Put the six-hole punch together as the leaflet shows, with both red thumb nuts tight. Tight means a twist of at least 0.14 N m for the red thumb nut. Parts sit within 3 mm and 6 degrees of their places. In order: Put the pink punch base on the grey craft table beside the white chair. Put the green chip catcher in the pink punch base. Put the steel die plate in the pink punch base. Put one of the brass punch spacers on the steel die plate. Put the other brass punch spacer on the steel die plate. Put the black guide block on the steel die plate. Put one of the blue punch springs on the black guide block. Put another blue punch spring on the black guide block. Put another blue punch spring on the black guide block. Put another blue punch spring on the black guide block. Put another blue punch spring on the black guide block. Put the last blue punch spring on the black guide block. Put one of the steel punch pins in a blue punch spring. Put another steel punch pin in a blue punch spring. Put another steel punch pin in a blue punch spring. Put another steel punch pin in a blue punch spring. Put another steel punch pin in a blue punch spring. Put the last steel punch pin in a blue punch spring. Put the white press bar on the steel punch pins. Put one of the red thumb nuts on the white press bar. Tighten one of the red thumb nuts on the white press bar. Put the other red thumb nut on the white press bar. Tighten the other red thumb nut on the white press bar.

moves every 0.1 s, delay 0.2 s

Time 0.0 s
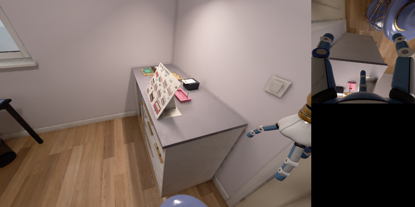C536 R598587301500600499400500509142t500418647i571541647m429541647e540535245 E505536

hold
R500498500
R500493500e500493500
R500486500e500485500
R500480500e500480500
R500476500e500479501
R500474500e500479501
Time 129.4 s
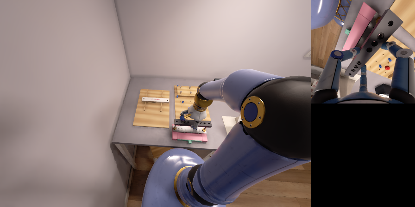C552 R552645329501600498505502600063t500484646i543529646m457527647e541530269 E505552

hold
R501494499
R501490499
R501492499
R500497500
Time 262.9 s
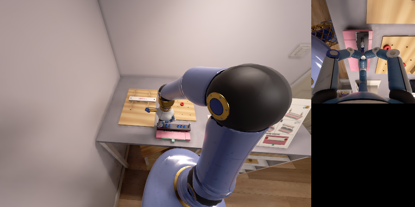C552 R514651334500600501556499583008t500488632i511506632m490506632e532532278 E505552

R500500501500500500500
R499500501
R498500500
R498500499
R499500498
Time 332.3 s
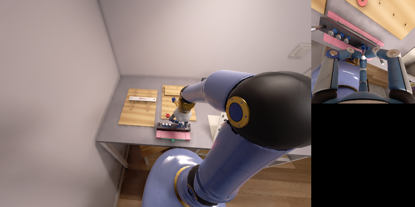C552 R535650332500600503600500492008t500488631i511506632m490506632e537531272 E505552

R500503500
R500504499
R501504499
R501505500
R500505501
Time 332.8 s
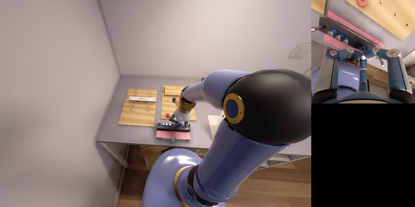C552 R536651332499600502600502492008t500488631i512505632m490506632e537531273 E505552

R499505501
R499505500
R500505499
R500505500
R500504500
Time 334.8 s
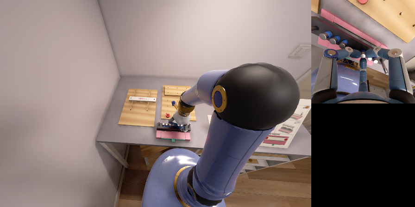C552 R535657332499600502600502492014t500485631i514507632m488507631e535532278 E505552

R500485500t500499501m498501501
R500477500i500501500
R500477500
R500483500t500499500
hold
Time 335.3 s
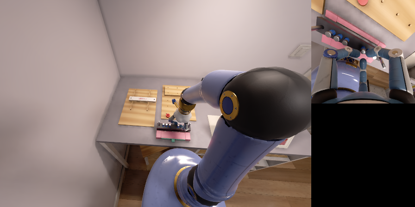C552 R535650332499600503600502492017t500484633i515508632m486508632e538530272 E505552

hold
R500500501
hold
Rt500499501i501501501m498501501
Rt500488509i511506509m489506509
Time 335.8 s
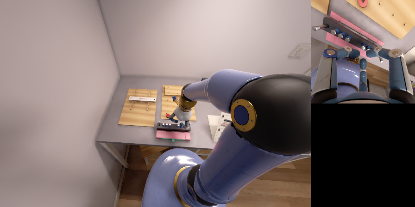C552 R535647332499600502600501492017t500483633i515508632m486508632e538530270 E505552

Rt500466517i530518517m469518517
Rt500450513i542525514m458524514
Rt500452504i540523505m460523505
Rt500469497i529517497m471517497
hold
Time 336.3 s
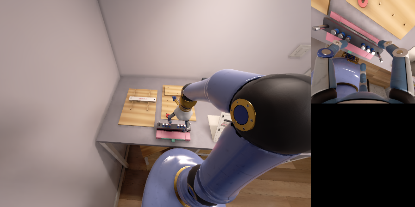C552 R535647332499600502600501492114t500432650i555532650m444532650e538530270 E505552

Ri507504498
hold
Rt500499500
hold
R500498500500497500500t500508500i496497500m504498500
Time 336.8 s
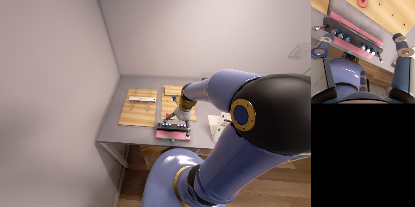C552 R535647332499600502600501492142t500418646i571541647m429541646e538530270 E505552

R498492502500489500500t500513500i491495500m509495500
R494490506500480500500t500512500i490494500m511494500
R487496513500469499500t500508500i491494500m510494500
R482502518500462499500t500506500i490494500m510494500
R481504520500459499500t500504500i490495500m510494500
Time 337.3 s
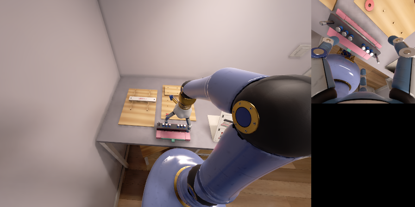C552 R531645336499600502596501529118t500433647i559534647m442534647e537530271 E505552

R481503519501459500500t500505500i490495500m510494500
R481503519501459500500t500506500i490494500m510494500
R481504519501458500500t500507500i496498500m504498500
R481504520501458500500t500508500i496498500m504498500
R481504520501459500500t500509500i497498500
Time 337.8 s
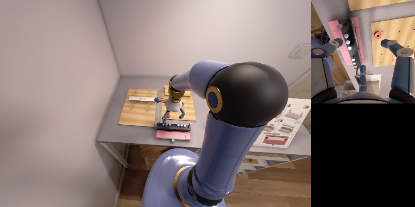C552 R522647345499600501554500584093t500441647i546527647m455526647e532533282 E505552

R481503519501459500500t500501500i494496499m507496499
R480503519501458500500t500497500i500499500m501499500
R481503519501459500500t500502500i501500500
R481504519501458499500t500506500i494497500m505497500e492510518
R481504520501458499500t500501500i500501500m499501500e492510518
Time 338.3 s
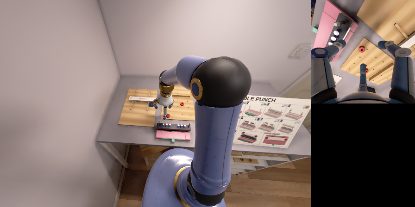C552 R512648356499600501480499598085t500446647i543524647m458524647e529538292 E505552

R480504520501458500500t500501500i501501500
R481504519501458500500
R481504519501459500500m498501500
R481503519501459500500
R481503519500459500500
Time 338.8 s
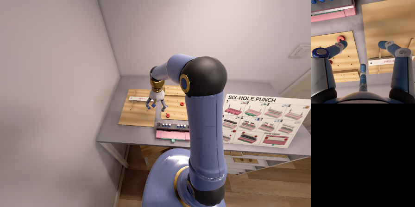C552 R501651367500600501416499555083t500450647i543525647m457525647e526544303 E505552

R481503520500458500500
R480504520501458501500
R481504519501458501500
R481504519501458500500
R481504520501458500500
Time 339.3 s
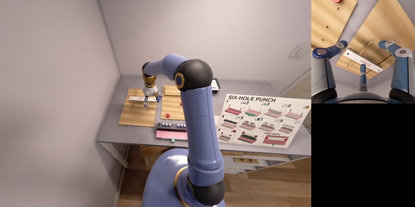C552 R491652377499600500402499480083t500450647i543525647m457525647e526553314 E505552

R481504519501458500500
R481503519501458500500
R481503519501459501500
R481504518501461501500
R484504516501465500500
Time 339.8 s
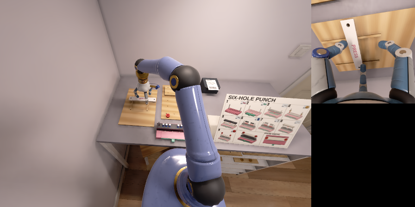C552 R481654388500600499445499416083t500450647i543525647m457525647e523565325 E505552

R486503513501470500500
R490504510501478500500
R495507506501488500500
R498508502500495500500
R499505501
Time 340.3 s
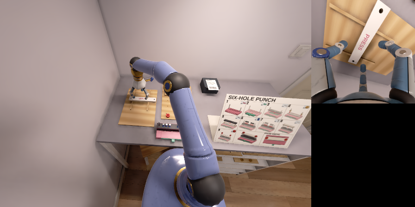C552 R475657395500600500490500401083t500450647i543525647m457525647e519576330 E505552

hold
hold
R500499499
R500502499
R500510499501500501500
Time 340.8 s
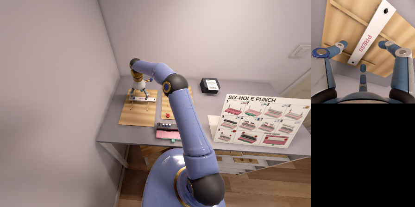C552 R474658395500600499491500400083t500450647i543525647m457525647e519577330 E505552

R500517500
R500516500
R500514500
R500512500
R500510500
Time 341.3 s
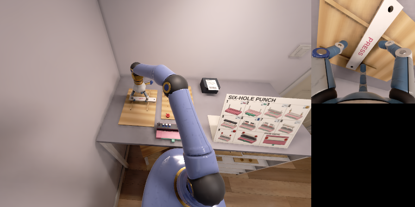C552 R474665395500600500491500400083t500450647i543525647m457525647e519579331 E505552

hold
R500501499
hold
hold
Rt500515500i499500500m501499500
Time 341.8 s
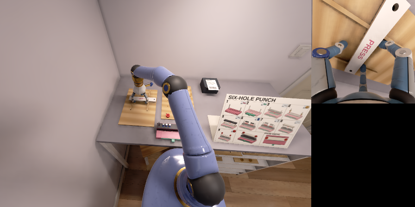C552 R474668395499600500491500400083t500450647i543525647m457525647e519580332 E505552

Rt500510502
Rt500510502
Rt500510501
Rt500513500
Rt500513499
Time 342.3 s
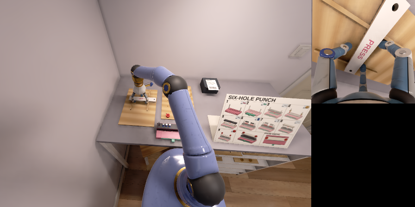C552 R474668395499600500491500400073t500464649i542525647m458524647e519580332 E505552

Rt500513498
Rt500513497
Rt500515496i500498500
Rt500516495i501496500
Rt500517493i501492500m501494500
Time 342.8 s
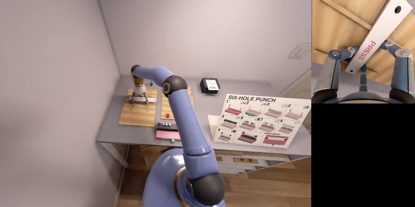C552 R474668395499600500491500400064t500480648i542527647m458527647e519580332 E505552

Rt500517491i500489499m501490500
Rt500518490i498488499m502488500
Ri496487499m504487500
R500498500
R500492500
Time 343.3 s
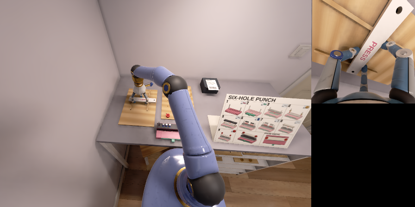C552 R474668395499600500491500400064t500482647i543528646m458529647e519580332 E505552

R501485500
R501482500
R500483500
R500490500
R500496500
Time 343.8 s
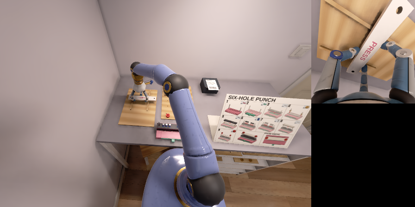C552 R474661395499600500491500400063t500482647i542528646m458529647e520577331 E505552

hold
hold
R500487500500504500500
R501473499500510500500
R505467494500519500500
R510469489500527500500
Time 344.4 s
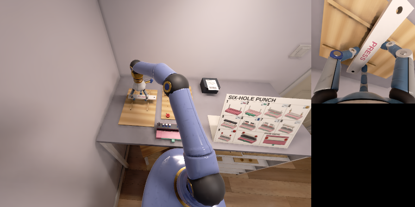C552 R474657395499600501487500401063t500482647i542528646m458529647e520574329 E505552

R518478481500534500500
R524490474499537500500
R527495471499538500500
R527496471499538500500
R527496471499538500500
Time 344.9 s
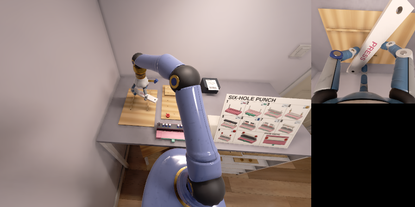C552 R483646385499600502435501424063t500482647i542528646m458529647e526557318 E505552

R527496471499538500500e504474471
R528496470499538500500e503476470
R527496470499538500500e505480471
R527497471499538500500
R527497471499538500500
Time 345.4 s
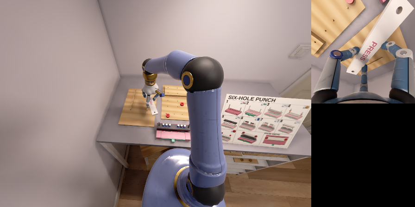C552 R497644369499600502401500486063t500482647i542528647m458529647e530543302 E505552

R527496471499538500500
R527496471499538500500
R527496471499538500500
R527496471500538500500
R527496471500538500500
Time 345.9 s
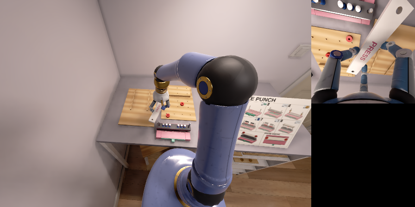C552 R511643353500600503416499554063t500482647i542528647m458529647e533534286 E505552

R527497471500538501500
R527497471499538501500
R526497472499536500500
R522498476499531500500
R517500482500526500500
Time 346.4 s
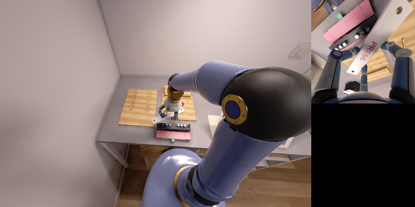C552 R527641336501600503478497598063t500482647i542528647m459529647e538530270 E505552

R510504489500518500500
R505508495499510500500
R502506499499505500500
hold
hold
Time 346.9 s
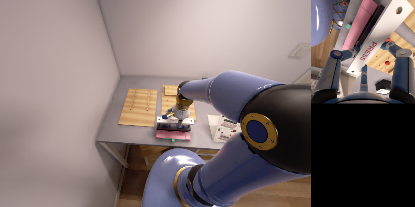C552 R532643330501600503508497600063t500482647i542528647m459529647e539530266 E505552

R500500500
R500502500
R500504500501500500500
R500505501
R500505501501501500500
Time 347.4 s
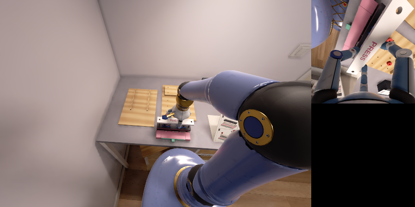C552 R532644330501600503509497600063t500482647i542528647m459529647e539530267 E505552

R500505501
R500505500
R501505500
R500499500
hold
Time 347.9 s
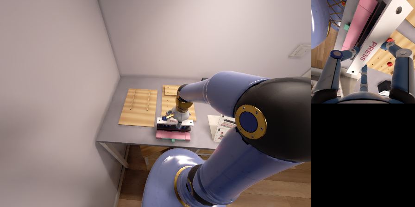C552 R532647331501600504509496599063t500482647i542528647m459529647e539530269 E505552

hold
hold
hold
hold
R501495499500500499500
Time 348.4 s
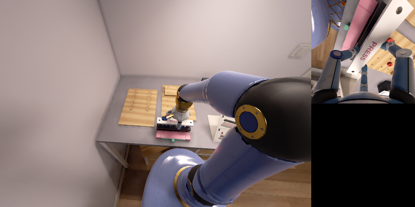C552 R532646331501600504509496599063t500482647i542528647m459529647e539530268 E505552

R502491499
R501493499
hold
R500499501
hold
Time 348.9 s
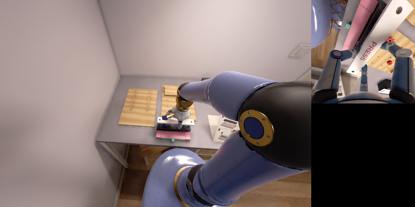C552 R533644331502600504509496599063t500482647i542528647m459529647e539530266 E505552

hold
hold
R500501500
R499503500
R499505500
R499505500
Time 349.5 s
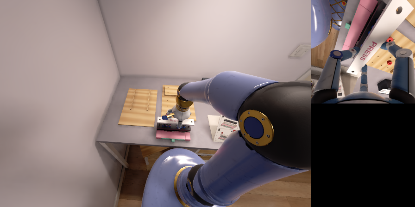C552 R532645331502600504509496599063t500482647i542528647m459529647e539530267 E505552

R500505500
R500505500501499500500
R500499500500500500500
hold
hold
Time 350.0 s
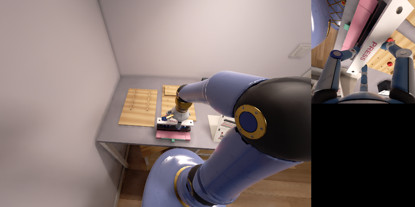C552 R532647331502600504509495600063t500482647i542528647m459529647e539530268 E505552

hold
hold
hold
R501495500501499501500
R501492500
R501493499
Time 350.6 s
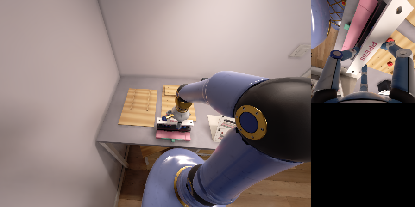C552 R532646331502600504509495600063t500482647i542528647m459529647e539530267 E505552

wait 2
R500500500
hold
R500502500
R500504500
R500505500
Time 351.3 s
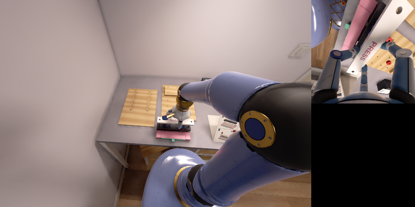C552 R532644331501600505508495600063t500482647i542528647m459529647e539530266 E505552

R500505500
R500506500
R500506500
R500499500
hold
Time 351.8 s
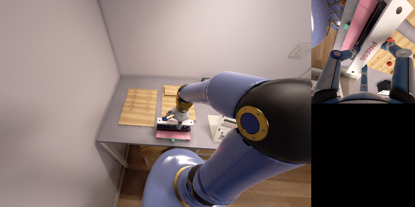C552 R532647331502600505508495600063t500482646i542528646m459529647e539530268 E505552

hold
hold
hold
hold
R499495500499500500500
R499491499
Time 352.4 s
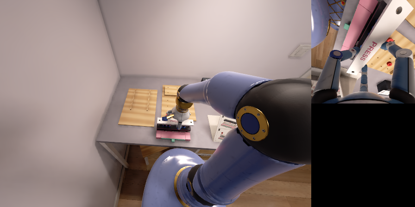C552 R532646331501600505508495600063t500482646i542528646m459529647e539530268 E505552

hold
hold
R500499501
hold
hold
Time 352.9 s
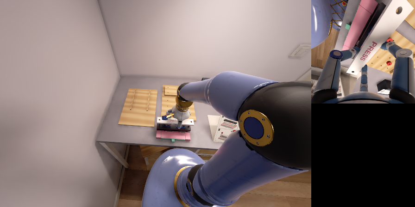C552 R532644331502600504508496600063t500482646i542528646m459529647e539530266 E505552

R500502500500500501500
R500505501
R500505500
R500505500
R500505500
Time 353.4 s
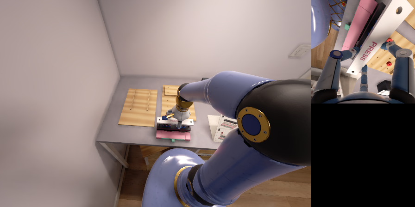C552 R532646331501600504508496600063t500482646i542528646m459529647e539530267 E505552

R500506500
R500505499
R500505499
R500505500
R500505500
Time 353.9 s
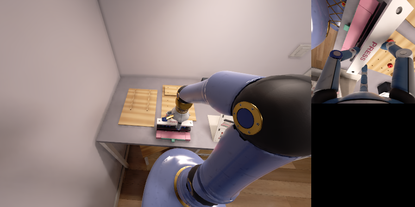C552 R532649331501600504508496600063t500482646i542528646m459529647e539530270 E505552

R500503500
hold
hold
R500504500
R500507500
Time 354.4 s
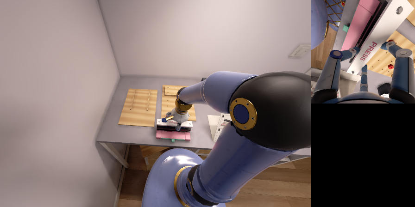C552 R532650331500600504508496600063t500482646i542528646m459529647e538530271 E505552

R500506500
hold
hold
hold
Rt500513494i497491500m503491500
Rt500505498i499497500m501497500
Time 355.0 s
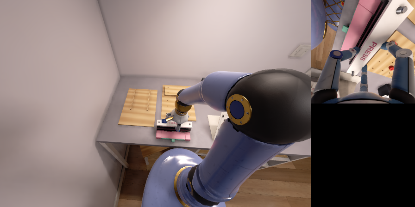C552 R532652331501600504508496600063t500482646i542528647m459529647e538531273 E505552

Rt500499500i501500500m499500500
Rt500499500i501500500m498500500
Rt500499500i502500500m498500500
Rt500498500i503501500m497501500
Rt500493499i506502500m493502500
Rt500482500i513504500m486503500
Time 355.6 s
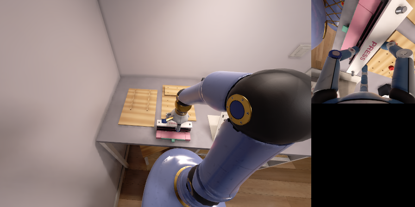C552 R532652331501600504508496600068t500479647i544530647m457531647e538531273 E505552

Rt500474500i514504500m485504500
Rt500477500i508502500m491502499
Ri502500500m498500499
Ri498498500m502498500
Ri497498500m503497500
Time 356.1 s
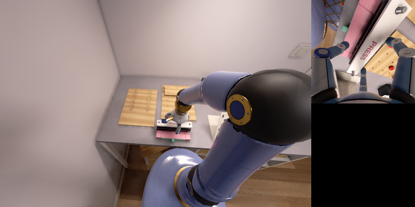C552 R532652331501600504508496600106t500450647i557534647m442534647e538531273 E505552

Ri496497500m504497500
Ri496497500m504497500
Ri496497500m504498500
Ri496498500m503498500
Rm503498500
Ri497498500
Ri497498500
Rm502498500
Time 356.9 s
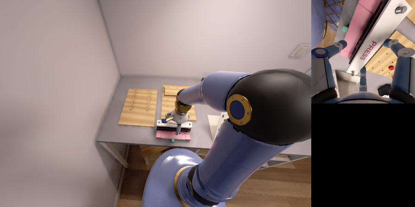C552 R532652331501600504508496600095t500448647i549529646m449530646e538531273 E505552

hold
Ri498498500m502498500
hold
hold
Ri498498500m502498500
hold
hold
Rm502497500
Ri498497500
hold
hold
Rm501497501
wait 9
Rm501498500
Ri499497501
hold
Rm501497499
hold
hold
Rm501498500
hold
Ri498497499
hold
R500498499
R500491499m501498501
R500483499i499497500
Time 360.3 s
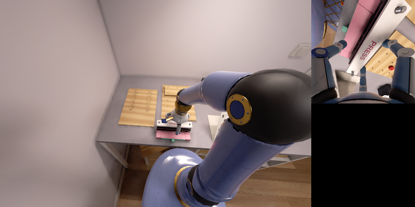C552 R532652331501600504508496600095t500448647i549528646m449530646e538531273 E505552

R500481499
R500486500i500499500m501499500
R500492501i499501500m501500500
Ri498501500m502500500
Ri497500500m503499500
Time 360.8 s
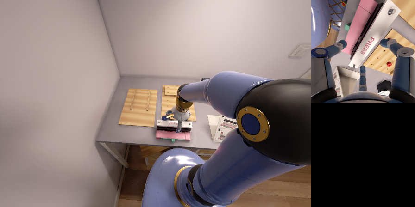C552 R532645331501600504508496600092t500448647i548526646m450528647e539530267 E505552

Rm504499500
Rm503499500
Rt500495501i503502501m498501501
Rt500486503i512507503m489506502
Rt500480502i520512502m481511501
Rt500479500i520512499m480512499
Rt500484498i513508498m486508498
